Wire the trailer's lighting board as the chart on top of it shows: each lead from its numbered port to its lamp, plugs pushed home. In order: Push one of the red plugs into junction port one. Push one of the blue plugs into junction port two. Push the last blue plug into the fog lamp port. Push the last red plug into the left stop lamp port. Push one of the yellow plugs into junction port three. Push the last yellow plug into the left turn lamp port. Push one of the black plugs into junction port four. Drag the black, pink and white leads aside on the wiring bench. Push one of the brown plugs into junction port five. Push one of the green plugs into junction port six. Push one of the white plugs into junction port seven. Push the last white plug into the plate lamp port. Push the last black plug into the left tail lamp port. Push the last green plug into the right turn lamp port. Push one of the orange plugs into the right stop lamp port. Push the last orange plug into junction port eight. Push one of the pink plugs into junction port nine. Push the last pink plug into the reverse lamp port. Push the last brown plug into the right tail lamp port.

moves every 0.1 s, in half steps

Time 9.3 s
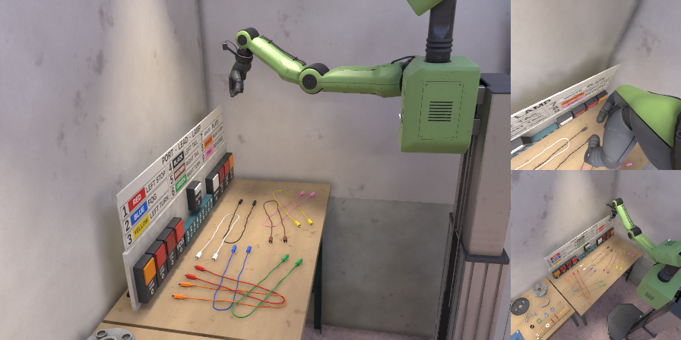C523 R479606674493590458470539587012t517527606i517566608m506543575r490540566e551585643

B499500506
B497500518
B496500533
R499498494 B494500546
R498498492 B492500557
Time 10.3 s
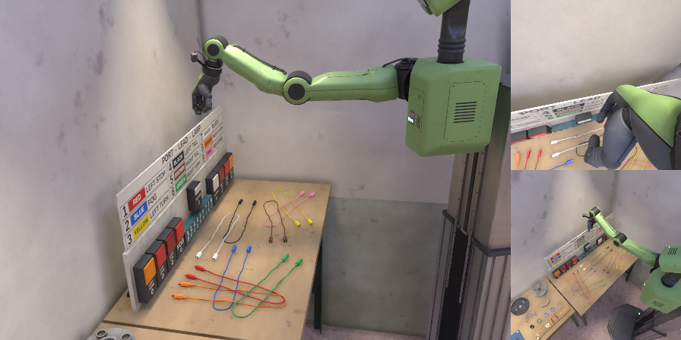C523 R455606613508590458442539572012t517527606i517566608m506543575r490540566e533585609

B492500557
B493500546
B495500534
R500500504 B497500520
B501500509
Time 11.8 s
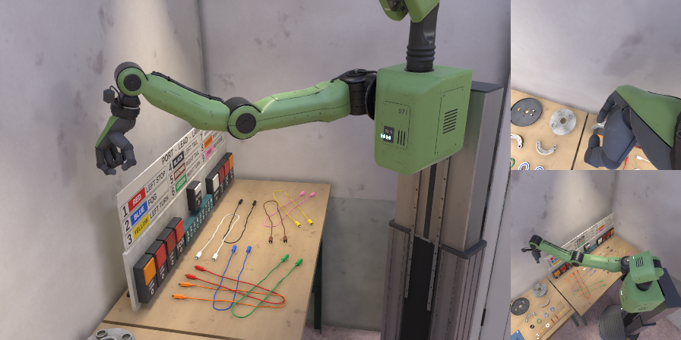C523 R421606492528590468414539532012t517527606i517566608m506543575r490540566e490585528

B533502545
B524501532
R504494509 B513501516
R501494513
hold
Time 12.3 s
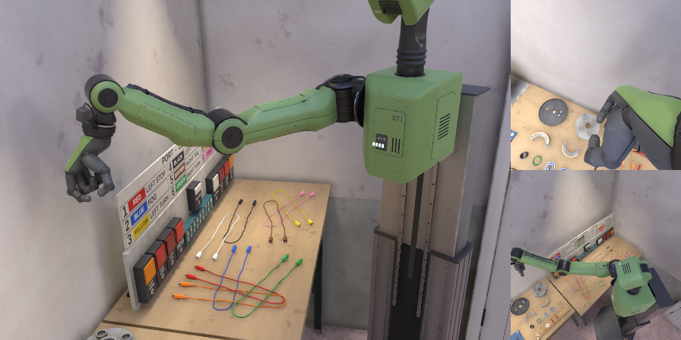C523 R418607465532590471411539523012t517527606i517566608m506543575r490540566e483585508

hold
hold
hold
hold
hold
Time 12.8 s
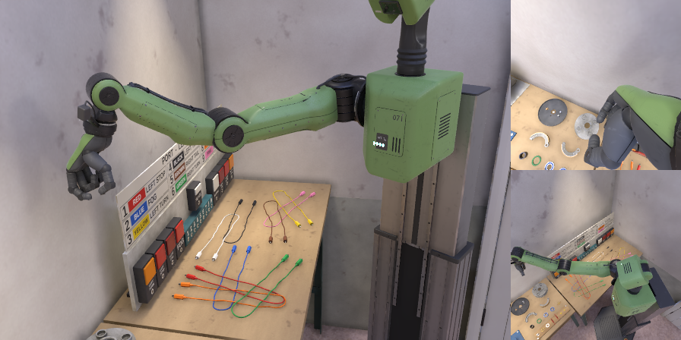C523 R419606466532590471411539523012t517527606i517566608m506543575r490540566e483585509

hold
hold
hold
R502528508502510497500
R505558522504520493500
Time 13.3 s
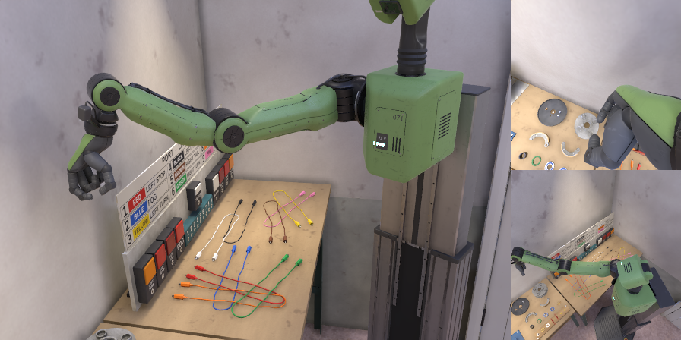C523 R419608467531590470412539526012t517527606i517566608m506543575r490540566e483587509

R507584535507530493500
R508598543507536493500
R512606548509538494500
R516604550508538495500
R518602551507538500500
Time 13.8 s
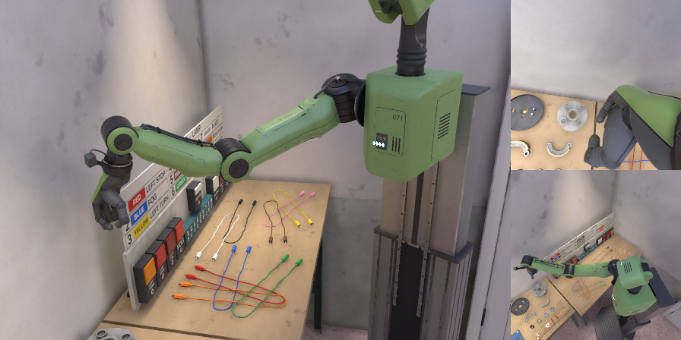C523 R422635478526591467428541555012t517527606i517566608m506543575r490540566e486609516

R520600555508538503500
R522598559508538503500
R524594563508538503500
R527590566510538504500
R527588569508538505500
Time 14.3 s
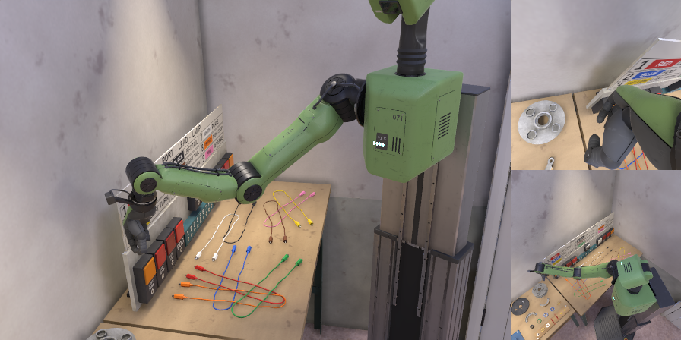C523 R427661494511594467452534581012t517527606i517566608m506543575r490540566e493630530

R529582575510540506500
R531578578510540506500
R533574580512538507500
R533572582512538507500
R536568586513538506500
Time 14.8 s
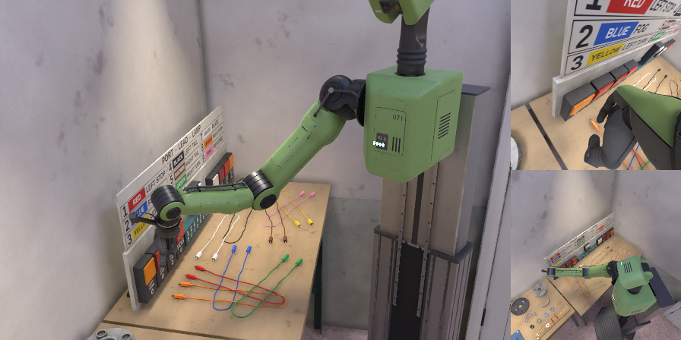C523 R435683516493597475483523596012t517527606i517566608m506543575r490540566e502643546

R540564587515538507500
R540560587514538509500
R541558589516540508500
R542554590516540508500
R545552590518540509500
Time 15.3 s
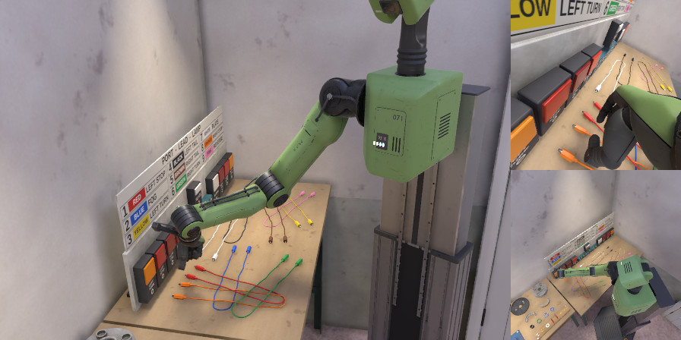C523 R445700541480598495519509598012t517527606i517566608m506543575r490540566e511649560

R548550589519540507500
R547548586520538506500
R539546574518534504500
R529542556514528504500
R512536529507516500500
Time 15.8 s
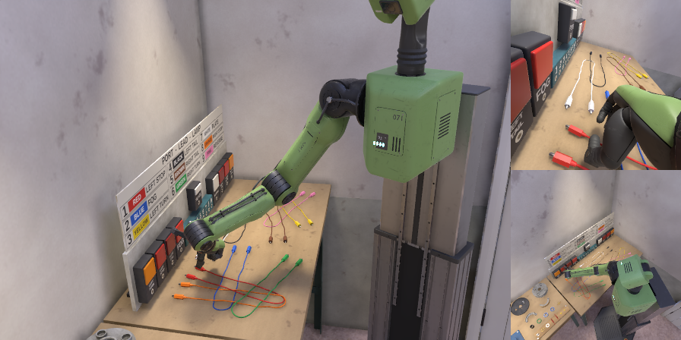C523 R456713563476595519550496587012t517527606i517566608m506543575r490540566e516650566

R499530509499504497500
R496518500
hold
hold
hold
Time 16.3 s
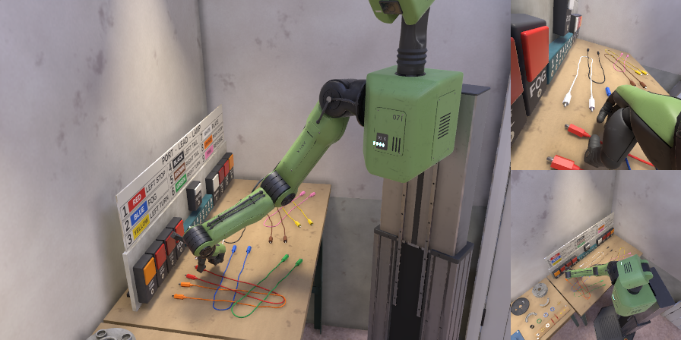C523 R456717564478596519551495586012t517527606i517566608m506543575r490540566e515651564

R492502505t500502500i500499500
R486506510t501505498i501495498m500500498r500500499
R480510513499500502500t500502499i500498499m500500499r500500501
R479512515t501505498i501495498m500500498r500500498
R482518514498500499500t500499501i500500501m500500501r500500501
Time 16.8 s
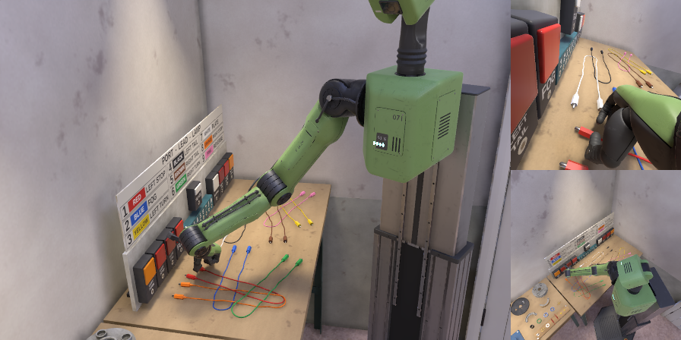C523 R451720567477596518551496586006t518532605i518562606m506543573r490540565e513649563

R488524511498500496500t500503499i500496499m500500499r500500498
R492522505498500496500t500498501i500502501m500500501r500500501
R500520500497502498500i500502501
R501516498497502498500
R500510500
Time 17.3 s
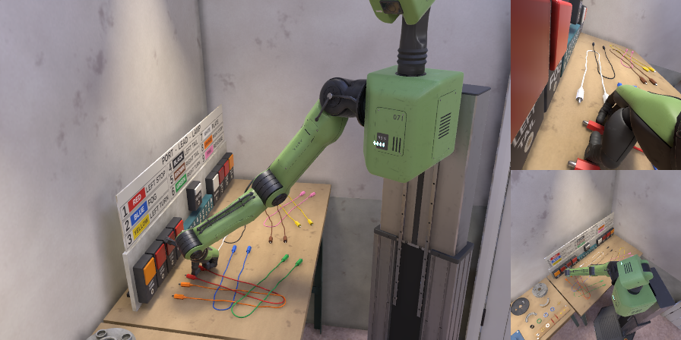C523 R450724568480597516552497585007t518532604i518564607m506543574r490540566e509647559

R502510501t499498502
Rt499497503i499500501
hold
Ri499500501
Rt500501503i500497501
R502512501499500497500t500502502i500496501
R502514501t500502502
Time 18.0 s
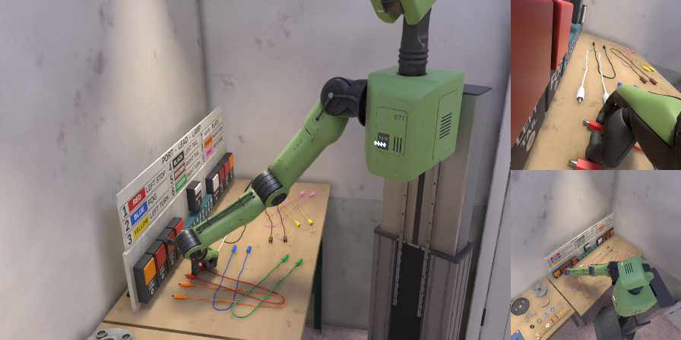C523 R450724568480597515552497585004t518534605i518563607m506543574r490540566e508647558

R502514504499500497500t500501502i501496501
Rt500501502
R504514505t500497501i500500501
Rt500500501i500498499m500500499r500500499
Rt500503499i500496498m500500497r500500497
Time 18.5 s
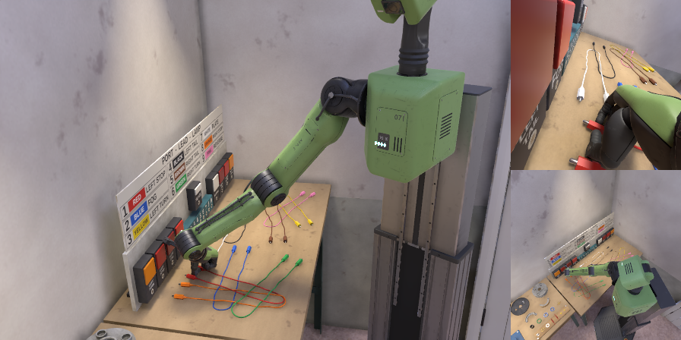C523 R450725568481597515552497585003t518534604i519561607m506543574r490540566e508647557

Rt501505499i501494498
R507506504500500500500m500500497r500500497
R507498504502498501500m500500497r500500497
R504488505503498502500t500505500i501495499m500500497
R502476504504500505500t500506498i501494498m500500497r500500497
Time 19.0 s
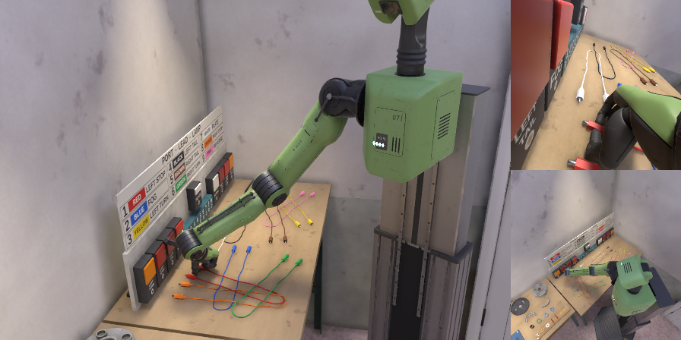C523 R450724568480597516552497586001t518535605i519559606m506543569r490540561e510648560

R500466500505498508500t500505499i500496499m500500497r500501497
R502464501505498508500t500503499i499499500m500500497
R502468501504498505500m500501498r500501498
R500476500503498502500r500501499
R500488500502500501500i500497499
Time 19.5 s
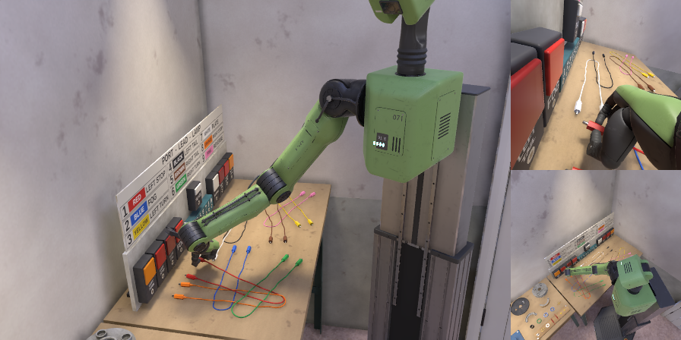C523 R450715568475595519550496586002t518535606i518559607m506544565r490542557e513648566

hold
hold
hold
hold
hold
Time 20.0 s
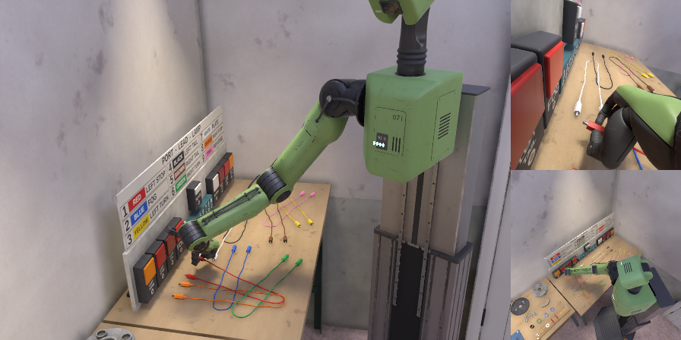C523 R450715568474595519551496586002t518535606i518559607m506544565r490542557e513648566

hold
R500474514505494496500t501506497i501495498m500500501r500500501
R500448531511486493500t501510495i502492496m500501500
R506440554516472489500i502491496m500501499r500501499
R516446569520460484500t501512494i502490495
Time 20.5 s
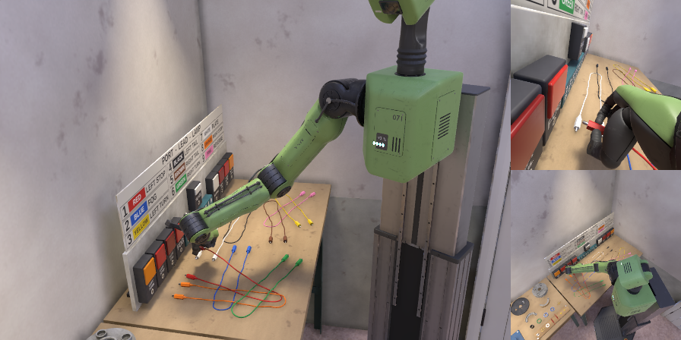C523 R451706575477594523540487591001t518536605i519558607m506545565r490542558e514646574

R526462568519462481500t502514492i502488493m500500498
R530480554516470482500t502516491i502486492
R520492529509482489500t503517490i501484491
R506498509t504519488i500483490r500500499
Rt504518488i502484490
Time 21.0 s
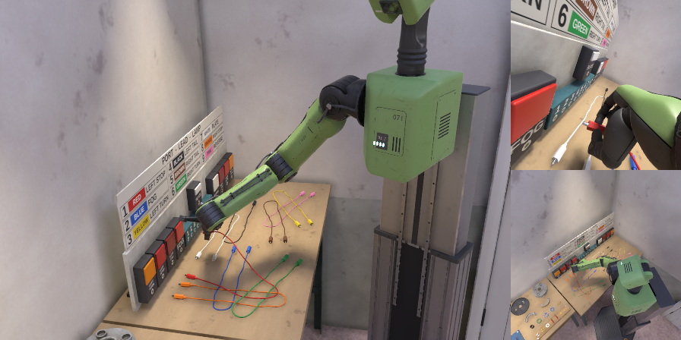C523 R456701586482594529515474595000t517537605i519557607m506545563r490543556e519642589

Rt503514491i502488493m500501499
Rt502510494i501492496m500501498r499501499
Rt502509495i501493497m500500499
hold
R500498500r500499500
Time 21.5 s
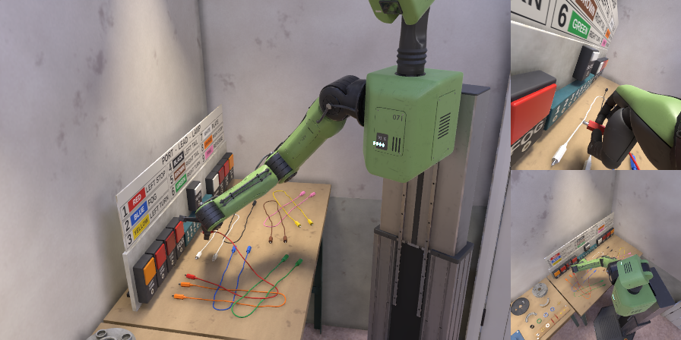C523 R456701587482594529516474595000t517536605i518558607m506545562r489544555e519642588

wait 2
R502500501
hold
R500504500500500500500
R500512500e500514500
R501520498e500522500
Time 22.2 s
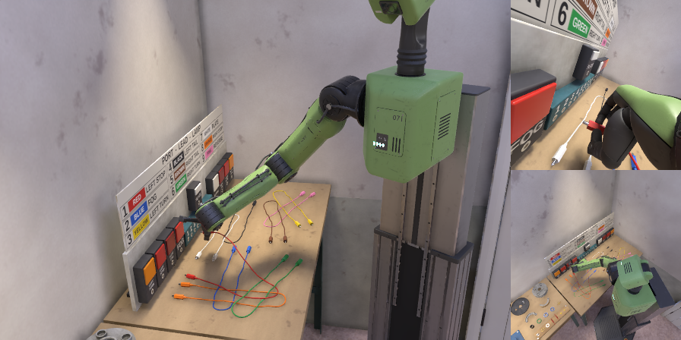C523 R456702587482594529516474595000t517536605i518558607m506545562r489543555e519643589

R501518498e500520500
hold
R500500500
hold
hold
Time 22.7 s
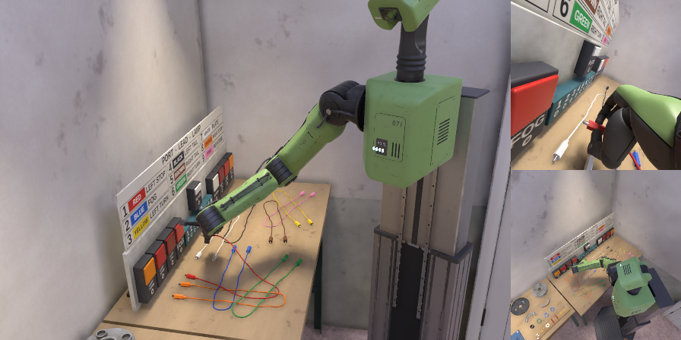C523 R456704587482594529516474595000t517536605i518558607m506545562r489543555e519646589

R512514515501504506500
R517526529502508508500
R489532529499508506500
R456530522493504503500
R449522513t503510495i502491496m500500501r500500501
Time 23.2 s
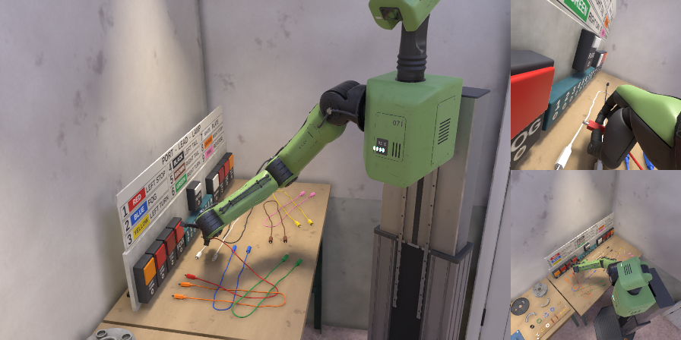C523 R453711593479593529522476595000t517536605i518558607m506545562r489543555e518646587

R462514507496500500500t503513493i502489494
R482506503t503515491i503487493
Rt502514492i502488493
Rt501509495i501492496m500500499r500501499
hold
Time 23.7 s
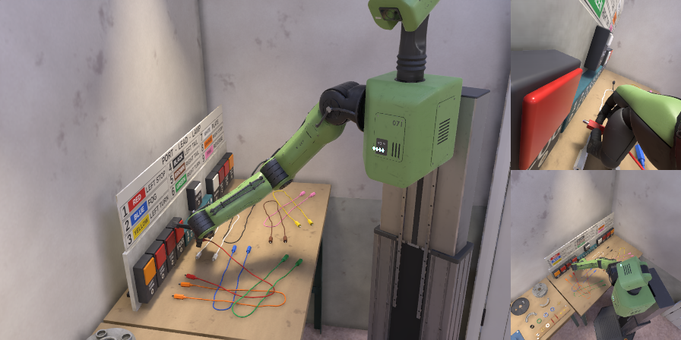C523 R448712594480594527522478595000t518537605i518558607m506545562r489543556e515646584

hold
Rm500500501
hold
R498500499
R498500499500500500500
hold
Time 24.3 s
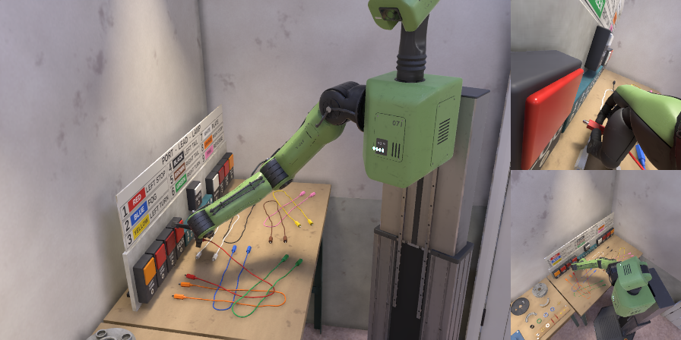C523 R448712593479594527522478595000t518537605i518558607m506545563r489544555e515646584

hold
R492504505499502502500
R483510508498504503500
R481508507
R483502504498500499500
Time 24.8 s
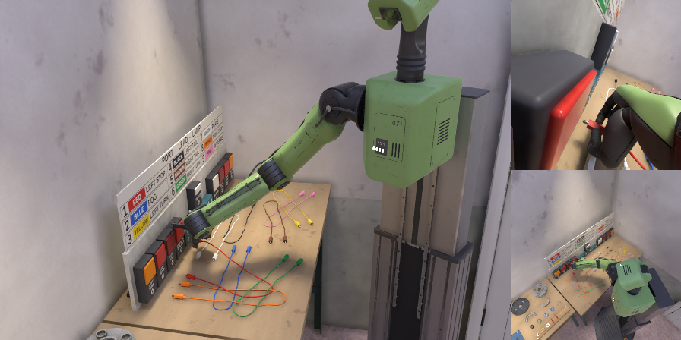C523 R445714595479594525524480595000t518537605i518558607m506545563r489544555e513646582

R486498503
R487498501499500502500
R487496501
R486496500499500502500t502510495i502491496r500499501
R483496501t502512493i502489494
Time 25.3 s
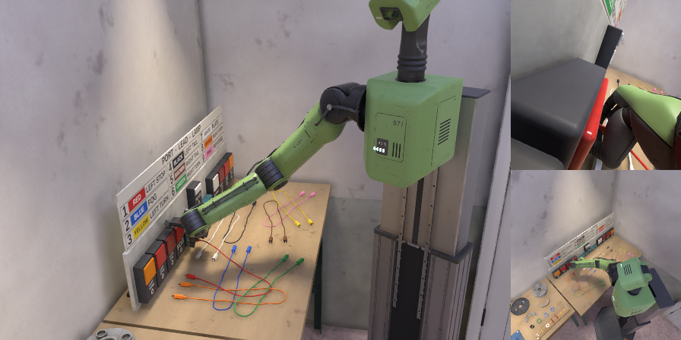C523 R442713595479595524524481595000t517537605i518559607m506545563r489543555e511645580

R483498501t503514492i503487493
R483498501t503516490i503485491
Rt505517489i504483489
R489498498500500500500t505518488i502481487
R491498499i503481488
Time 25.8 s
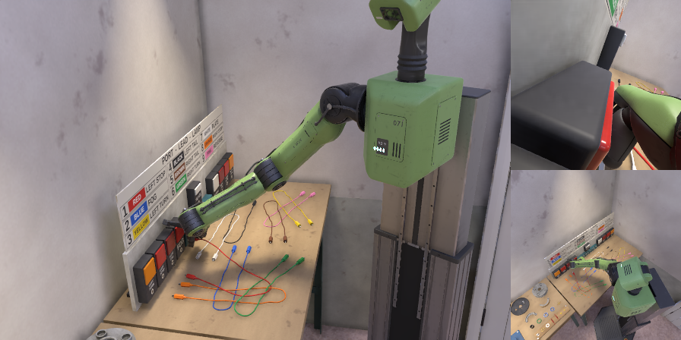C523 R441713595479595524524481595000t515538604i519559607m506545563r489543556e510645579

hold
R491498499500498500500t506518489
hold
R488498500
R485498498499500502500
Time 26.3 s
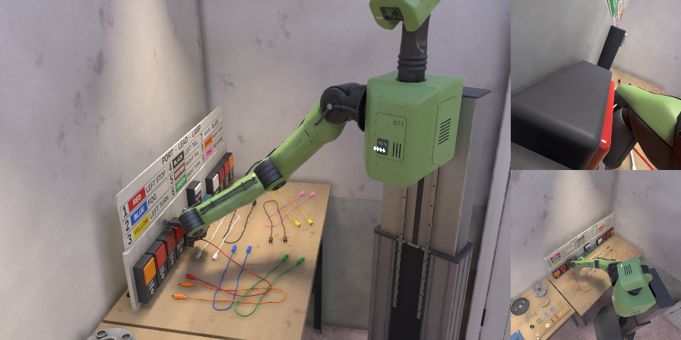C523 R441714595479595524524482595000t516538604i519559607m506545563r489543556e510645579

R482498498
R479498499497498501500
R478496498
R481496497
hold
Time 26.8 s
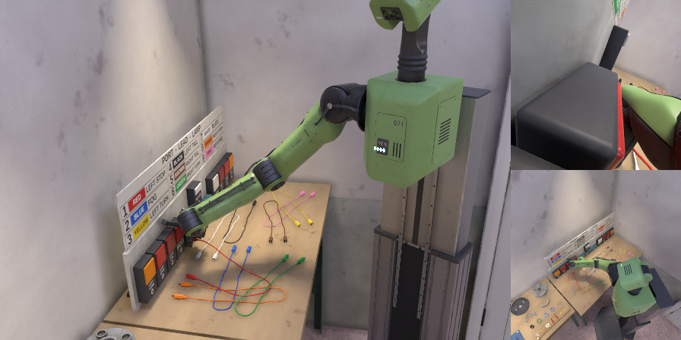C523 R440714595479595523524483595000t516538604i519559607m506545563r489543556e509645578

Rt505517490i504481487
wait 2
R492498497500500500500t503509495i502489494
R498500499t501500500i500499500
R498500499t500499500i500501500
R499498497t500497501i500502500
